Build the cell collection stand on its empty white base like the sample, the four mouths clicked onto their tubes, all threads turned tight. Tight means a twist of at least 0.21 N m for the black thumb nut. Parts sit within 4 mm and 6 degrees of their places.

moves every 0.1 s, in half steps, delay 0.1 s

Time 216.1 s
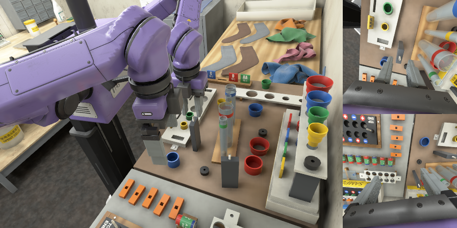C539 R485583331500600500521500598094e404540310 L500606380500600500593500463034e508539463

hold
hold
L499518502500502500500
L499538502
L499558502500504500500
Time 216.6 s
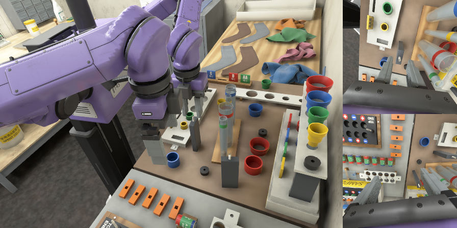C539 R485583331500600500521500598094e404540310 L500608380500600500593500463034e508539463

L499564502e512532493
L500556500e510530492
L499544502e508522494
L498526499e505514495
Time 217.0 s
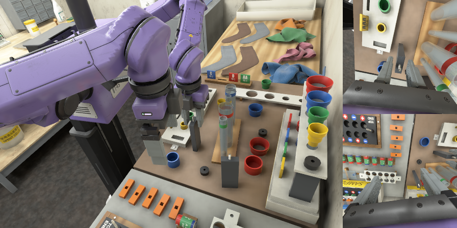C539 R485583331500600500521500598094e404540311 L500618380500600500592500461034e510544462

hold
hold
L500500500500500500475
hold
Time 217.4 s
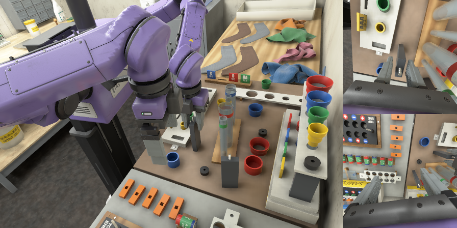C539 R485583331500600500521500598094e404540311 L500620380500600500592500461031e511545461

hold
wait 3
L501474504500498500500
L503452511500494500500
L507444529500484500500
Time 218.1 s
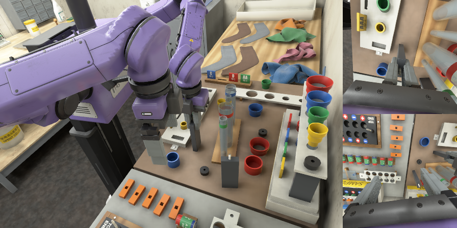C539 R485583331500600500521500598094e404540310 L500620380500600500592500461015e511545461

L510454548500474500500
L515470566500464500500e506464564
L521482578500456500500e508468572
L521488584502452501500e506470578
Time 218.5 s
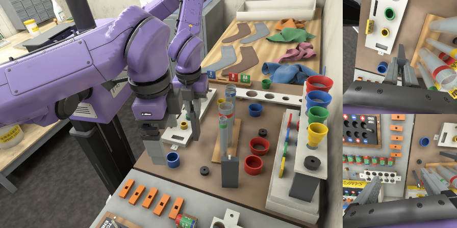C539 R485583331500600500521500598094e404540310 L501612386500600500596500473015e510539468

L522490587502450501500e500470579
L520490586502450501500e495470581
L520492586500450500500e492472583
L520492586500452500500e490474582
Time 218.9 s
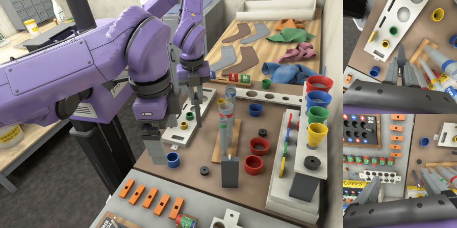C539 R485583331500600500521500598094e404540311 L505610400500600500600500500015e511534481

L522492589500452500500e486478583
L522490589502452501500e482480582
L522490587502450501500e480484582
L520490586502450501500
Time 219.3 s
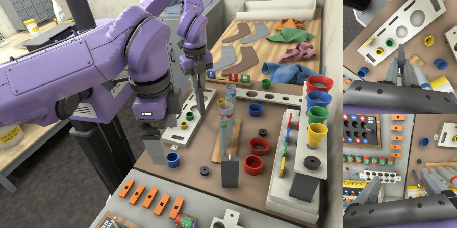C539 R485583331500600500521500598094e404540311 L509609414500600499596500527015e509530495

L520492586502450501500
L520492586500450500500
L522492587500450500500
L522490587500450500500e468502582
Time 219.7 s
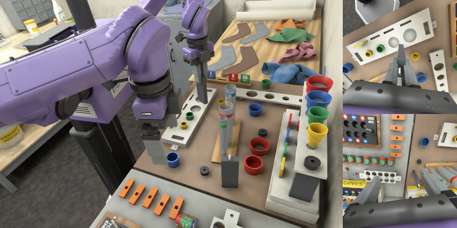C539 R485583331500600500521500598094e404540311 L512607428500600500585500552015e505528508

L522490587502452501500e466508580
L522490587502450501500e464512579
L520492586502452501500
L518498579500456500500
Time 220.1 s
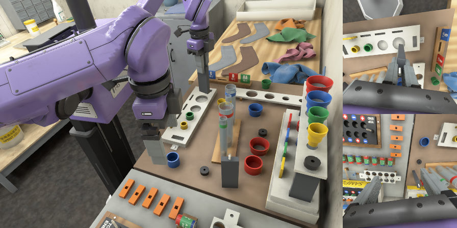C539 R485583331500600500521500598094e404540311 L515606442500600499567501574015e499529522

L517506569500462500500
L514522549502472501500
L508534531502482501500
L505540514
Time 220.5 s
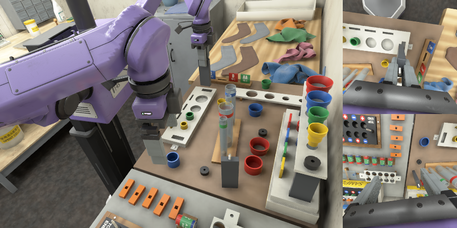C539 R485583331500600500521500598094e404540311 L518607454500600499549501587015e494532532

L500536506e512516503
L501524502
hold
hold
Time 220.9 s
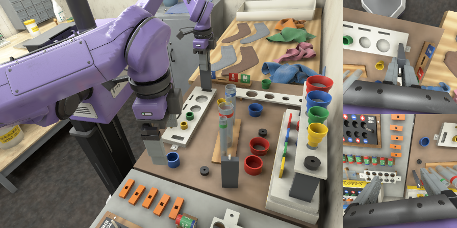C539 R485583331500600500521500598094e404540311 L519613456499600500546501589015e495534533

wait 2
L500500500
L500504500501500498500
L500508500
L500510500
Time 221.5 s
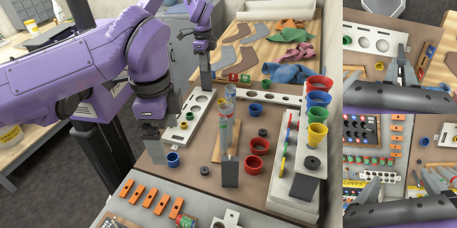C539 R485583331500600500521500598094e404540311 L519613456500600499546501589015e496534533

L500512500
L500514500
L500514500
L500514500
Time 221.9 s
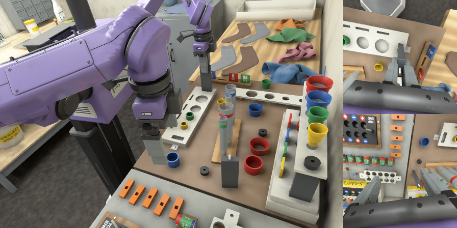C539 R485583331500600500521500598094e404540311 L519615456500600500546500589015e496534532

L500514500
L500514500
L500510500
L500506500
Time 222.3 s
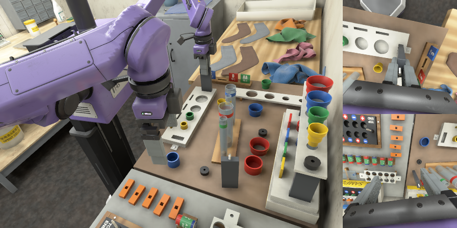C539 R485583331500600500521500598094e404540311 L519618456500600500546500589015e497535532

hold
hold
hold
L500500500500500500510
hold
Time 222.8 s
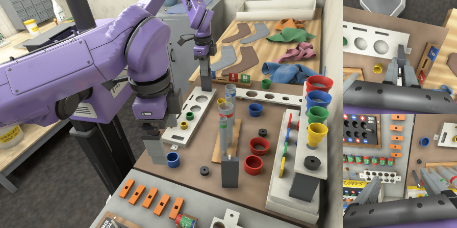C539 R485583331500600500521500598094e404540311 L519618456500600500546500589015e497535532

hold
hold
L500484500
L500454500
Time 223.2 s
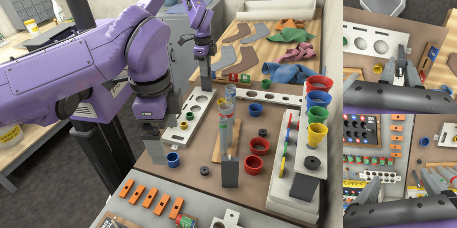C539 R485583331500600500521500598094e404540311 L519618456500600500546500589025e497535532

L504426501e477484510
L509406505e470480513
L528416512e478490513
L557438526e489500510
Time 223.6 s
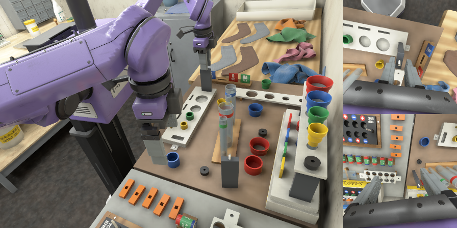C539 R485583331500600500521500598094e404540311 L519609456500600500546500589025e494533533

L584480535502502501500e508516508
L600524543
L604560544502504501500
L604580544
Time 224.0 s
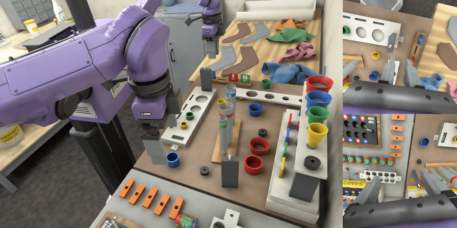C539 R485583331500600500521500598094e404540310 L530603460500600500546500589025e494534535

L592588541501504498500
L578592535e535544495
L555586525e528538495
L533572515e521532497
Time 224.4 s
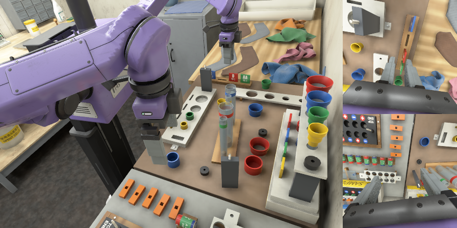C539 R485583331500600500521500598094e404540310 L546616467499600500548500588025e500541534

L515550506
L504528501
hold
hold
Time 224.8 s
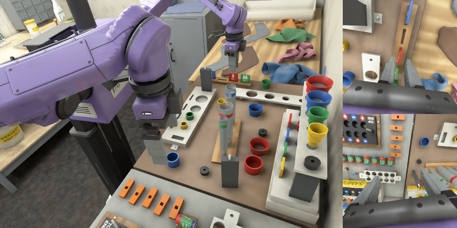C539 R485583331500600500521500598094e404540311 L550626469500600500548500588025e503545533

hold
L500524500
L500546500499500502500
L500560500
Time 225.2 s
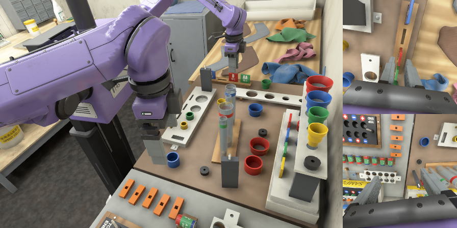C539 R485583331500600500521500598094e404540311 L550628469500600500548500588025e503545533

L500554500
L500536500
hold
hold
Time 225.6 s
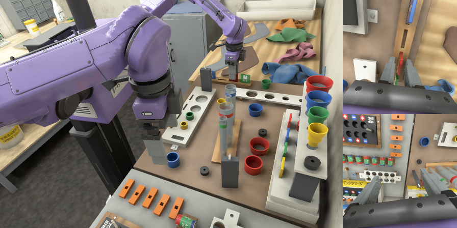C539 R485583331500600500521500598094e404540311 L550636469499600500548500588025e505547531

L500500500500500500475
hold
hold
hold
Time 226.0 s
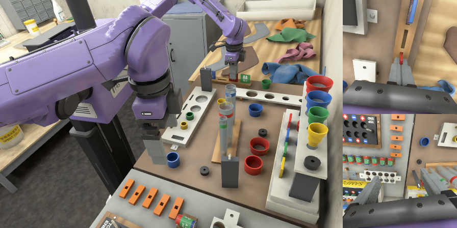C539 R485583331500600500521500598094e404540311 L550636469499600500548500588005e506547531

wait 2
L500478500
L498454499500502500500e486492513
L487428494500510500500
L474418489500520500500
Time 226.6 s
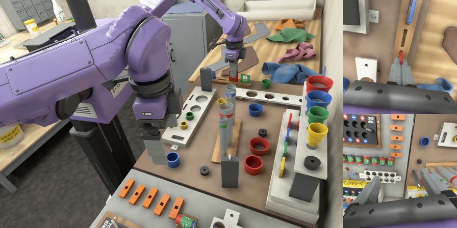C539 R485583331500600500521500598094e404540311 L550632469499600500549500587005e505547532

L461420483500534500500
L452428479500544500500
L445436475500550500500
L443442474502552501500e485488510
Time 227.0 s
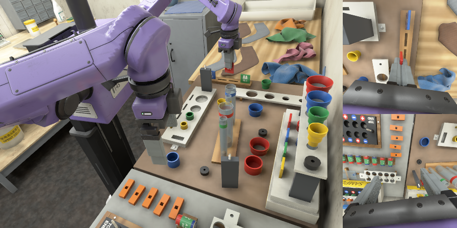C539 R485583331500600500521500598094e404540311 L544619466500600500564500577005e501543534

L441444474501552502500
L443444474501552502500
L443444474499552502500
L443442474500552500500
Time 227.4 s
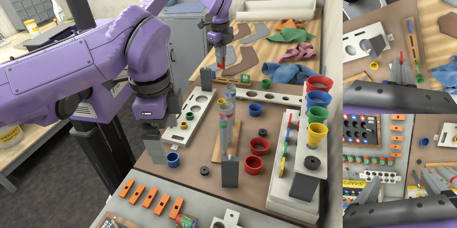C539 R485583331500600500521500598094e404540311 L535610462500600500584500555005e498541536

L443444474500552500500
L441446474500552500500
L441456474501552502500e497488495
L443466474501552502500
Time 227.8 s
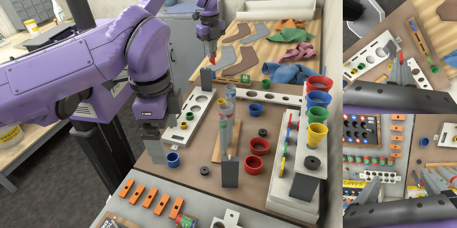C539 R485583331500600500521500598094e404540311 L525601457500600500596500528005e496538536

L443486474499552502500
L443506474499552502500
L443526474500552500500
L443542474500552500500
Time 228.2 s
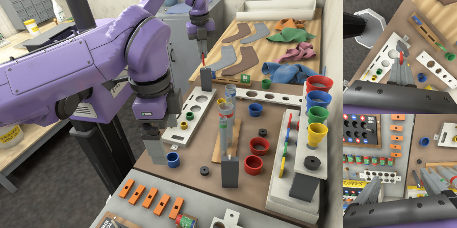C539 R485583331500600500521500598094e404540311 L516599453500600501600500499005e496537535

L443568474500552500500
L443590474500552500500
L447608475499548502500e546532469
L454610479498540501500e546538467
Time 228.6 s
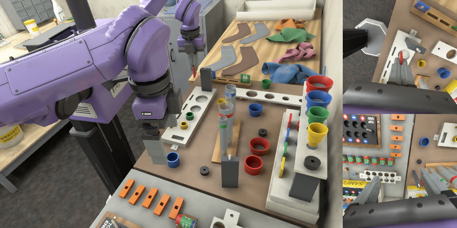C539 R485583331500600500521500598094e404540311 L507610449500600502595500470005e500538531

L467598485498528501500e541538472
L479580492498516499500e531530477
L490560497e521524483
L496546499
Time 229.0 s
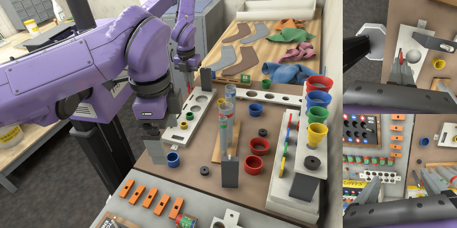C539 R485583331500600500521500598094e404540311 L501626447500600501589501455005e507544526

L500528500500502500500
L500514500
hold
hold
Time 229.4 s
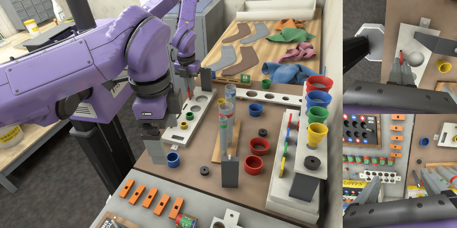C539 R485583331500600500521500598094e404540311 L501630446500600501589500454005e509546524

hold
L500502500
L500504500500498500500
L500508500
L500510500
L500512500
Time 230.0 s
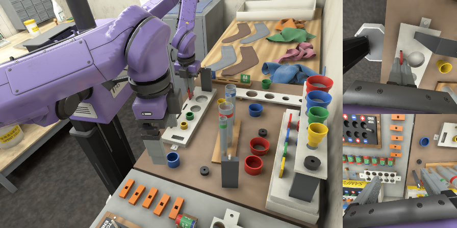C539 R485583331500600500521500598094e404540311 L501631446500600501589501455005e510546524

L500512500
L500512500
L500514500
L500514500
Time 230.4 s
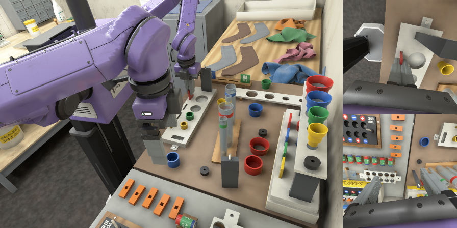C539 R485583331500600500521500598094e404540311 L501633446500600501589501455005e510547523

L500514500
L500510500
L500506500
hold
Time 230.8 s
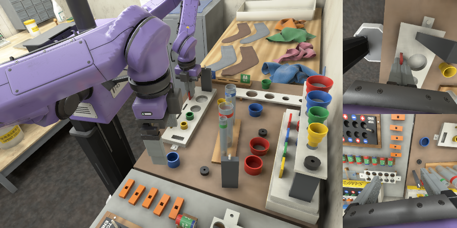C539 R485583331500600500521500598094e404540311 L501635446500600501589501455005e511548523

hold
hold
R529514508500498500460e529498500 L500500500500500500511
R559528518500498500460e559492503
R594544527500496500460e592482510
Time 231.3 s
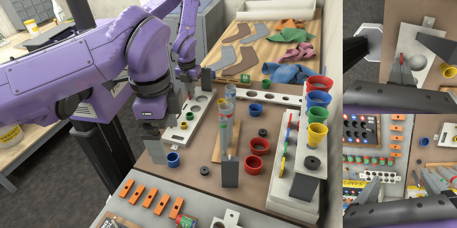C539 R486583331500600500521500598089e405540311 L501636446500600501589500455006e511548522

R615554533500496500476e610476521 L502496501
R627560536501494498500e621474535 L503468503
R626562538501494498500e622482539 L505434505500496500500
R613566534501494498500e610498536 L515400514498488499500e459472545
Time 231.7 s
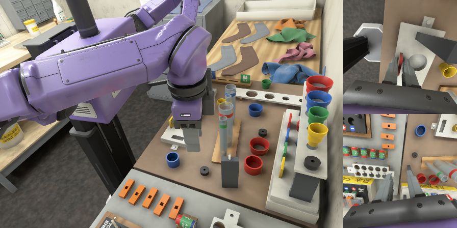C539 R502591336499600500518500598034e422536313 L501635446500600501589501455016e511547523

R592570529 L526380526500478500500e449472561
R559568518501496496500 L540378538500468500500
R533558509 L550384546500460500500
R512538503 L554404554500454500500
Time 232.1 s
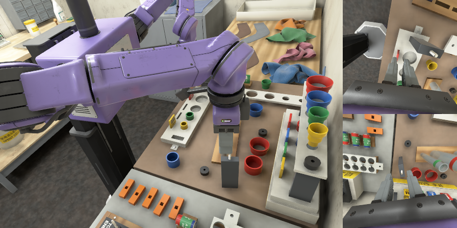C539 R518602341499600500516500599034e438537319 L505617450500600500593500464016e503543531

L559424557500452500500
L561442560502450501500
L564452561502448501500
R502500501 L566456561502448501500e475518531
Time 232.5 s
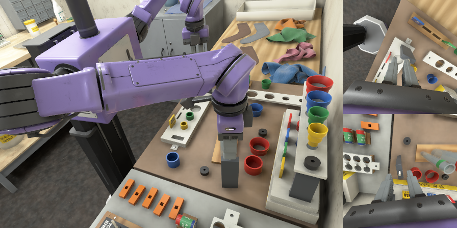C539 R519606341500600500515500599034e439539318 L514603459500600500599500489016e495543540

L566456561500448500500
L564456563500448500500
L564458563500448500500e485514519
L561458560502450501500e492514514
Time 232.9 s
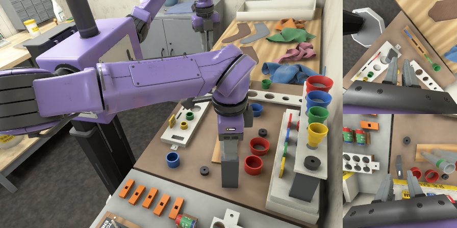C539 R520607341500600500515500599034e439539318 L524596468500600499598500518016e491546545

L558462555502454501500e495510509
L546470543502462499500e499508504
L535478532502472499500e499506504
L520486520
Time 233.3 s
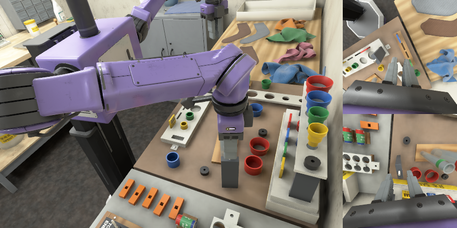C539 R520606341500600500515500599034e439539318 L534589477500600500590501543016e489548547

hold
L503498503500498500500
hold
hold
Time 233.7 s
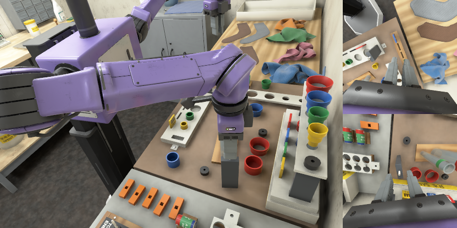C539 R520606341500600500515500599034e439539318 L536588480500600500587500549016e489548548

R500520500499502502500
R501540498
R501558498
R501564498
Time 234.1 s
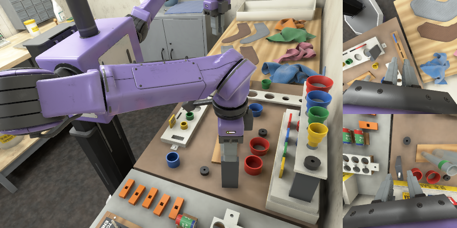C539 R520610341500600500516500599034e440539318 L536588480500600500587500549016e489548548

R498556499e510524492
R498544499
R500526500
hold
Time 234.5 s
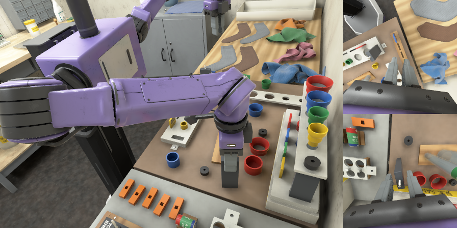C539 R520619341499600500516500599034e442542317 L536588480500600500587500549016e489548548

R500504500
R500500500500500500474
hold
hold
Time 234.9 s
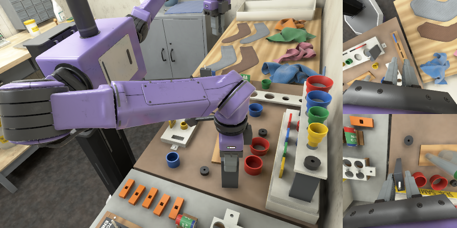C539 R520620341500600500516500599015e442543317 L536588480500600500587500549016e489548548

hold
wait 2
R497476503500502500500
R493452511
R478442529500506500500
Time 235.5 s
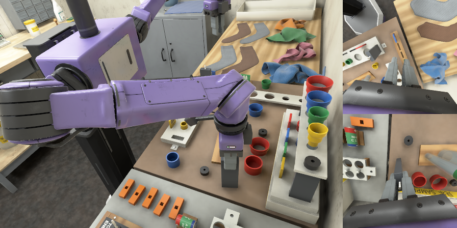C539 R520618341500600500516500599015e442543317 L536588480500600500587500549016e489548548

R461450554500510500500e476468506
R441464580500514500500e471466507
R430474597500518500500e473464509
R424480606499520502500e475460516
